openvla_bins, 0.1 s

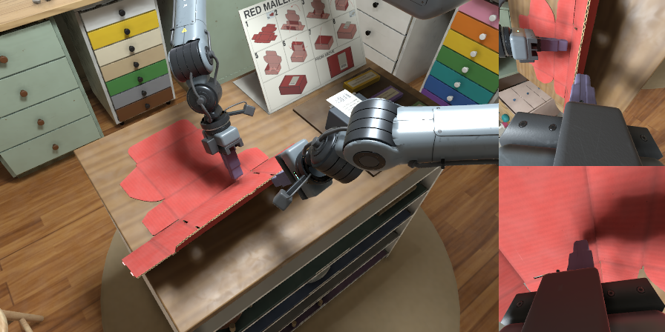R -34 16 942, 32 84 44, -56 -21 80, 0. L 64 26 772, -36 20 91, 54 84 2, 0. Base. Camera 787, 0 -63 -78

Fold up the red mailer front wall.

132 134 126 136 124 133 3 139 144 126 129 127 129 0 128 128 128
